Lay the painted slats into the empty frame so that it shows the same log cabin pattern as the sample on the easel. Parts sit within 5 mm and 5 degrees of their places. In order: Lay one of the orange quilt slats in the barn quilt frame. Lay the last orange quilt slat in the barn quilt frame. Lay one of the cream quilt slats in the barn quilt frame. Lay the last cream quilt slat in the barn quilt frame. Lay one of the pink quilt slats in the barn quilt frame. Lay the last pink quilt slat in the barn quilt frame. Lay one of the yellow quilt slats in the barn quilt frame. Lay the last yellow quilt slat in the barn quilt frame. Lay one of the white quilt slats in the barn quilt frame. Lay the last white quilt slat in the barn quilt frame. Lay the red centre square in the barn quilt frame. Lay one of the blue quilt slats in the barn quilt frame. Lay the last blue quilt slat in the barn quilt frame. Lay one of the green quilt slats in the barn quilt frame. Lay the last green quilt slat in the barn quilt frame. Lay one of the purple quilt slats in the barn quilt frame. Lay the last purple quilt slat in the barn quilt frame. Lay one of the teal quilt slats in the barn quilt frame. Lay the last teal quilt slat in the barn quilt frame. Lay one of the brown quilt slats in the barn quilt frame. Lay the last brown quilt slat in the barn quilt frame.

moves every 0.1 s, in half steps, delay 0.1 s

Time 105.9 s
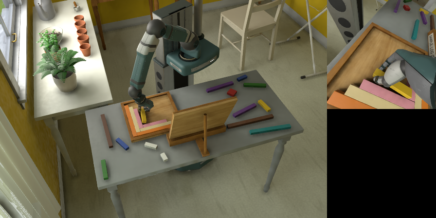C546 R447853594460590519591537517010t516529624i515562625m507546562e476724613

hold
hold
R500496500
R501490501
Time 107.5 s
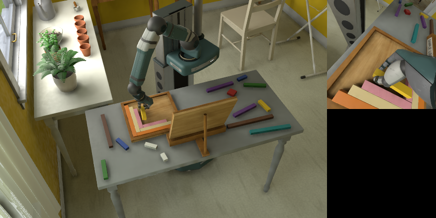C546 R446850597461591516591536519010t515529624i515562625m507546562e477720616

R502518482
R502510485
R499502490
R499500496500500500500
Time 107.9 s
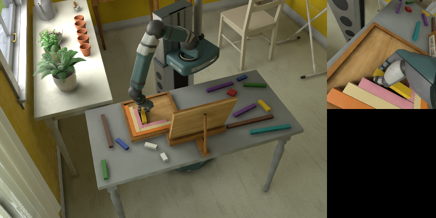C546 R446853594461590516591536520010t516529624i515562625m507546562e476724613

hold
Rt500515495i502486495
Rt501518494i503483494
Rt501519494i503482493
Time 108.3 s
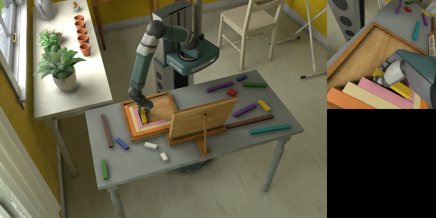C546 R446853594461590516591536520010t516529624i515562625m507546562e476724613

R500500503499496499500t500516496i502485495
R498498507497494497500t499508498i501491498
R498498507497490497500t499503499i500496499
R498498504496486496500i501497499m500499502
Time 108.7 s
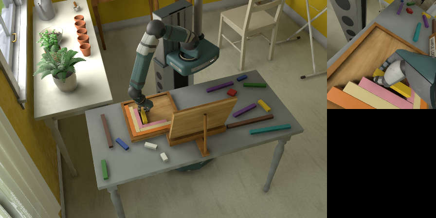C546 R446853594461591514591535523010t515529624i515563625m507546562e476724613

R501500501497490497500t500503500m500499504
R500500500
Rm499499503
hold
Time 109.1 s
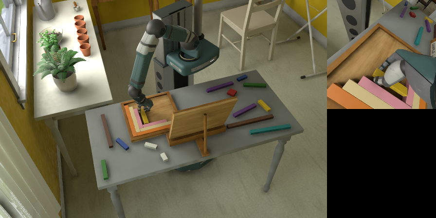C546 R446853594462592510590534528011t514528624i516563625m507544566e476723614

hold
R501500499
R502500496500498500500
R502500496
Rt502504499i500497500m500500501
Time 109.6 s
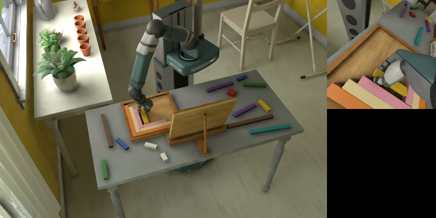C546 R446853594462592510590534528011t514528625i516563625m506544567e476723614

hold
hold
R500498500501504501500t500502499i500497499
R500498500501508501500t500501500i500499500
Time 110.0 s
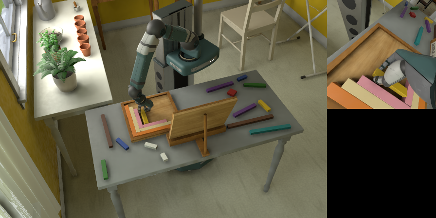C546 R446853594462592510590534528010t516529624i516564626m506544567e476723614

R500498500501508501500t499499500i500501500
R502500496503508503500t500497500i500503500
R510500475503506503500t500494500i500505499
R517500456504502504500t500494500i500506499m500500502
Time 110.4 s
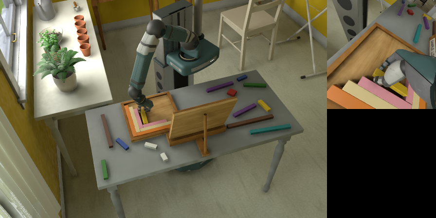C546 R446853594461591514591535524012t515527624i516565626m506544568e476723613

R505500463t500497500m500499503
R488500484m500499504
R479500495499500499500m500499503
R478500496m500500502
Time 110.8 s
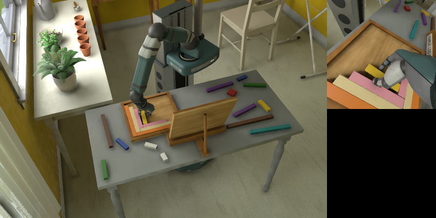C546 R447853587460590516590536523019t515522624i516571625m506543570e477726610

R482500495i499499500m500500502
R485500495m500501502
hold
hold
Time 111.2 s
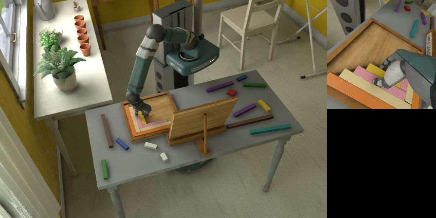C546 R443853586460591516591536523019t515522624i515572625m506543573e475728610

Rm500501501
hold
Rt500499500
R503500500
R507496502499498501500
R506492500i500499501
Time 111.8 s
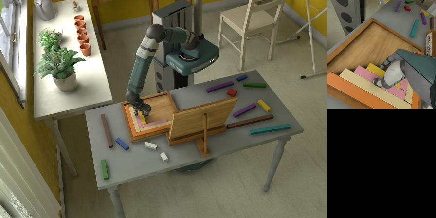C546 R444853586460590515590536523021t515522624i515571625m506544574e476727610

R504486502
R506476500i500501500
R516466499
R540466499501502504500
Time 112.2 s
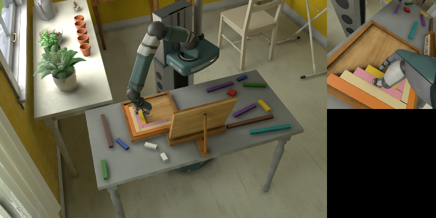C546 R446847586459590514590537524021t515522624i515572626m506544574e479723612

R567472500500504508500
R598480499498502513500
R619486501496500514500
R627492504495498512500
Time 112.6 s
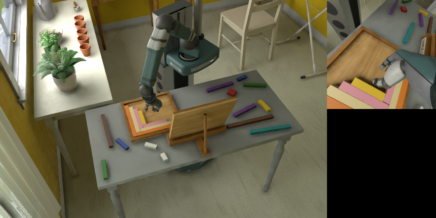C546 R466843585452587513587545522021t515522624i515572625m506544574e493713613

R627496504492496512500
R626496506491492511500
R624496510490490509500
R623498511485486508500
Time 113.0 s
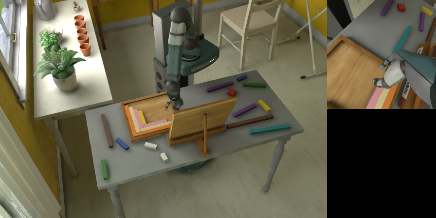C546 R492841585444583506582553522021t515522624i515572625m506544574e507707614

R623500511484482506500
R623500511481480503500
R621500510482480500500
R623500511482478498500
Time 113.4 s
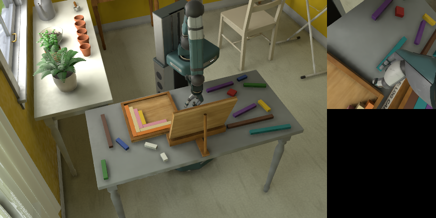C546 R521841587442580488576559526021t515522624i515572625m506544574e524703620

R624502513479478495500
R625504514479480492500
R630502513479482489500
R634502518481484485500
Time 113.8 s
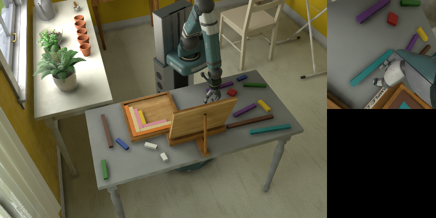C546 R551841590450580466575559529021t515522624i515572625m506544574e540701627

R635504519481488482500
R636506521483490478500
R635506522484492476500
R635506525486494472500
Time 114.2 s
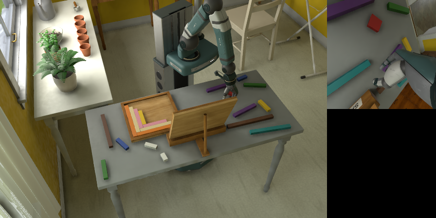C546 R580842593465581452581551528021t515522624i515572625m506544574e552703631

R633508526488498468500
R634510528489500467500
R633512529492500464500
R632512527494502460500
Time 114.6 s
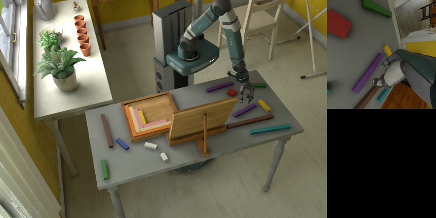C546 R608844597485583446591533525021t515522624i515572625m506544574e564708634

R626512527495504459500
R605512524498504464500
R578510521500502473500
R545516514499502484500
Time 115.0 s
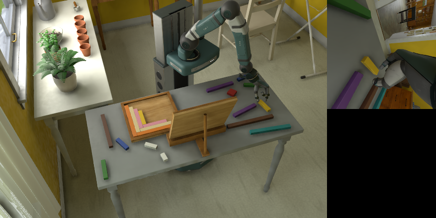C546 R631847602504583445597510522021t515522624i515572625m506544574e574715635

R515526505
R504536502500500497500
R501542501
R500538503
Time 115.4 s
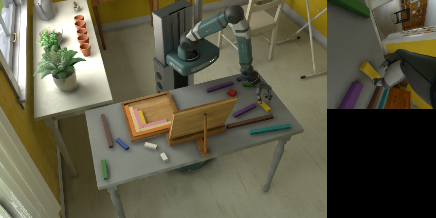C546 R633853602506583445597507521021t515522624i515572625m506544574e578720634

R501528501
R500514500
hold
hold
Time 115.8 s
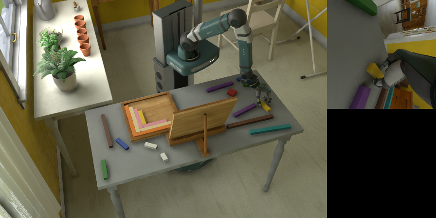C546 R633858602506583445597507521021t515522624i515572625m506544574e582725632

hold
hold
hold
R501500499
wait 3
R497500497t500505500i500495500
R495498494500502500500
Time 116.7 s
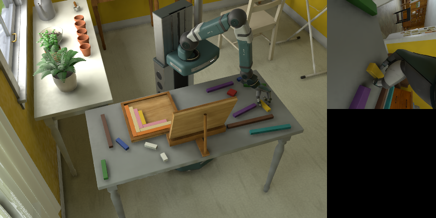C546 R633858602506583445598507521020t515522624i515572625m506544574e582725632

Ri500495500
R499500499t500504500i500495500
Rt500504500i500495500
Ri500494500
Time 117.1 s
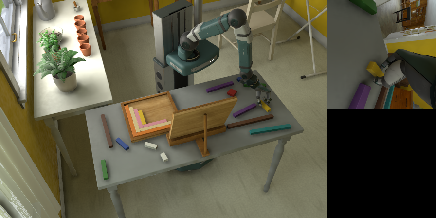C546 R633858601506583445598507520012t515527624i515566626m506544574e582725632

Rt500501500i500498500
Rt501505499i501494498m500500499
Rt501510497i502490496m500500497
R500498500t501513496i502487496
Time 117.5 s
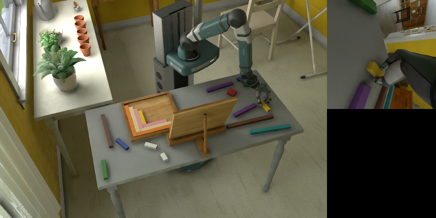C546 R633858601506583445598507520011t515528624i515564625m506544573e582725632

R500494500m500500497
R499486499t501513497m500500497
R496474498503502500500t501512497i502487496m500500497
R490462495507510499500m500500497
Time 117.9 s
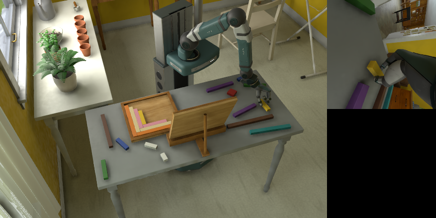C546 R633856601505583445598507520009t515530624i515564625m506544570e581724632

R472460487521530497500
R452464479537550494500m500500497
R434468471544566493500
R421474466547574493500
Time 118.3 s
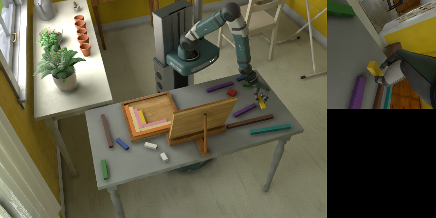C546 R622847598494594468599502486009t515529624i516564625m506544566e570713632

R413478465546578491500m500500497
R404480465544582493500
R396480464543584494500
R390482464539584495500
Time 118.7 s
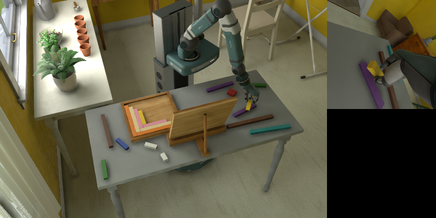C546 R602843593493599507573510433009t515529624i516564625m506544564e557706629

R383484465537584496500
R376486469536586498500
R369488470534586499500
R364488471533586500500
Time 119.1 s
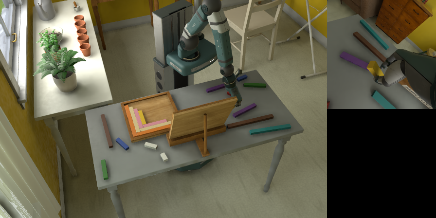C546 R581840589507595531527528408009t515529624i516564625m506544563e547703628

R360490475531586502500
R355492476530588500500
R354494480528588502500
R355496485527588500500
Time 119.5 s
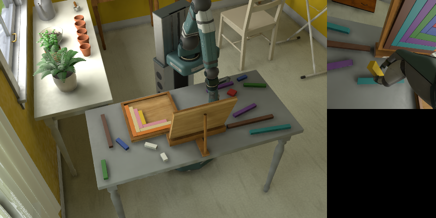C546 R550837584535585539460551424009t515530624i516564625m506544563e530699627

R358498488526588499500
R360500491526590499500
R363502494524590500500
R369504494523590498500
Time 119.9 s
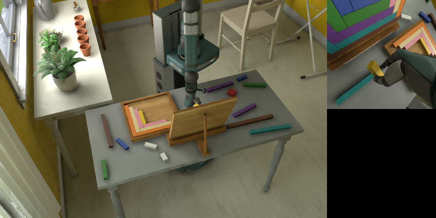C546 R520836581558579522424562477009t515530624i516564625m506544563e516701624

R374506494523590498500
R380508495521590500500
R383510495523590501500
R384512493524590503500
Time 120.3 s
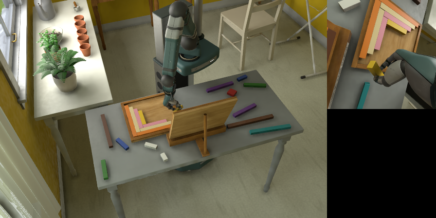C546 R492837580563577493431560540009t515530624i516564625m506544563e501705620

R386516492524590506500
R391518492522586507500
R410516492519570507500
R437512492514552506500
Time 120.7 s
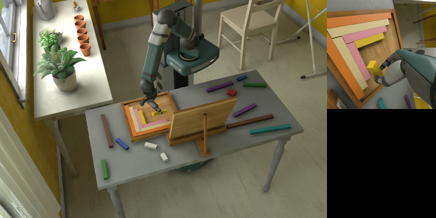C546 R467841578548583471469547582009t516530624i516564625m506544563e487713616

R469508493508528503500
hold
hold
R501500499499500501500
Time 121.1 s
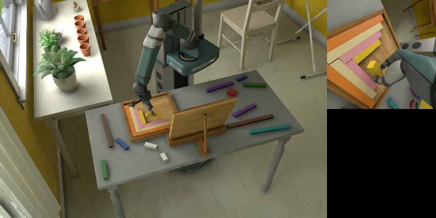C546 R463842578543585468479544587009t515530624i516564625m506544563e485716615

hold
hold
R503510500
R503522503t500509498i501489497m500501499
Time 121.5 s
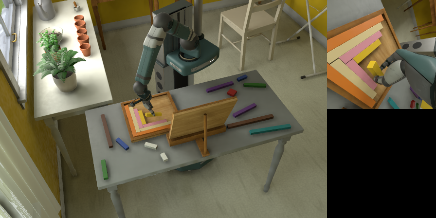C546 R463843578542585468478544587009t515530624i516564625m506544563e485716615

R501532504t500508498i501491497
R500540503t500507498i501491498
R496538501i501492498
R492530500
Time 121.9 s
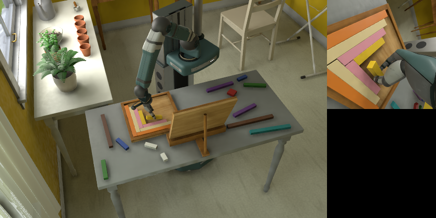C546 R463851578543585468479544587010t515529624i515564625m506545563e482720612

R490518498t500507499
R493506498500500500500t500506499i501493498
hold
R500500500
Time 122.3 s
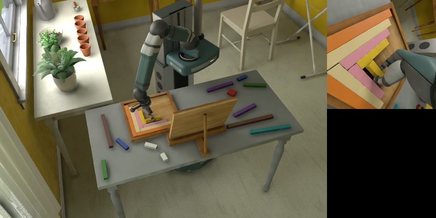C546 R461853578543584468479544587010t515529624i515564625m506545563e480722611

Rm500500501
hold
Rt500505499i501495499
Rt500502500i500498500m500500499
R500498500t500499500i500501500m500500499
Rt500497500i500503500
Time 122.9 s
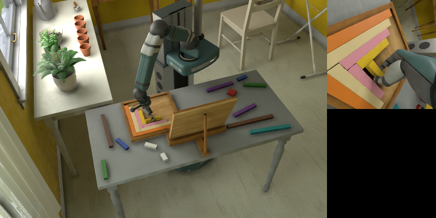C546 R461853578543584468479544587011t515528624i515565626m507545562e480722611

R501498499t500495500i500505500
R502498493t500494500i500506500m500498503
R502500487501502501500t500496500i500504500m500498507
R505500485m500498508
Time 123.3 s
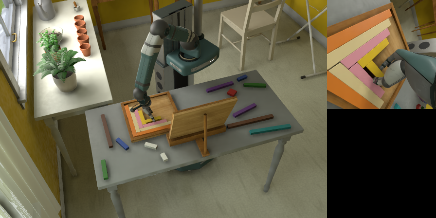C546 R461853577542585468479544587018t515523624i515570626m507544564e480722611

R505500485m500499507
R504502486501500501500m500501506
R501502489i500501500m500500502
Rm500501502
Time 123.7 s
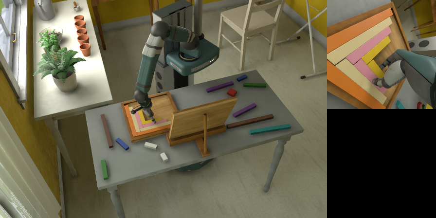C546 R463852574541585468479543588019t515522624i515571625m507543573e482723609

R499502499
hold
Ri501498500
Ri501499500
R496500504m500500501
R495498507500502500500i500498500
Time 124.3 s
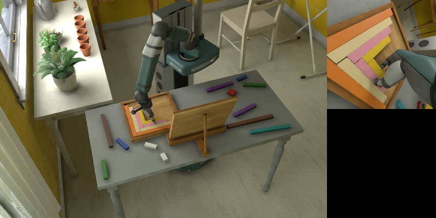C546 R463852573541585468479543588021t515522624i515573625m507543574e482723609

R495494507
R498484504i500499500
R500470500
R499458496500502500500i500501500
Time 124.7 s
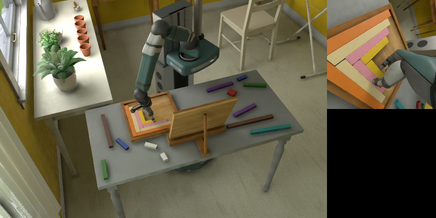C546 R462849574541585468480543588020t515522624i515571625m507543574e483721611

R499450474505508503500
R497450446510518505500
R495468408518530508500
R493492381525540513500
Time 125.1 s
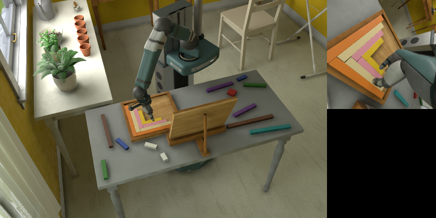C546 R461839562533589470491535593020t515522624i515572625m507543574e486722607

R495514371527544516500
R493526375527544519500
R493534399520536517500
R493538426515528514500
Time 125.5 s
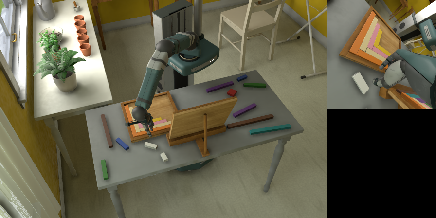C546 R460843537513597481517516597020t515522624i515572625m507543574e486748590

R495534459508516509500
R496534487
R497536500
R499540501
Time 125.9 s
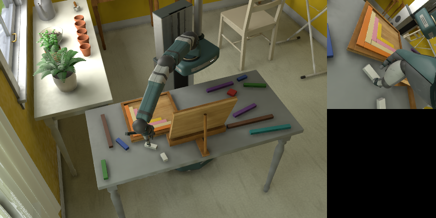C546 R459851531508598484524513596020t515522624i515572625m507543574e486761586

R500540500
R500530500
R499516501
hold
